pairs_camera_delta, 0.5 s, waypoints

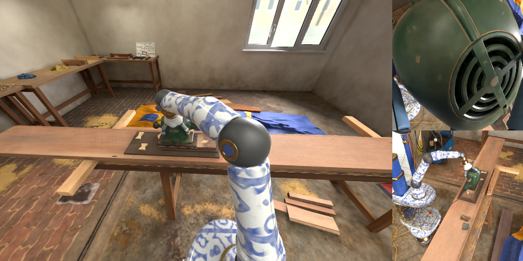R -101 -21 708, 4 35 93, 89 -45 13, 140, tips 0 -81 146, 74 40 142, -60 32 149. Base. Head 1 39. Camera 659, 0 -77 -63

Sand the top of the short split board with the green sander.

position x=+10 y=+1 z=+1 rotation rx=+0.7 ry=-0.2 rz=+0.1 grip=-15 thumb thumb_x=-2 thumb_y=+37 thumb_z=+6 index index_x=-47 index_y=-26 index_z=+6 middle middle_x=+51 middle_y=-20 middle_z=-5 | base forward=+0 left=+0 turn_left=-0.2 | head pan=-0.2 tilt=-0.1
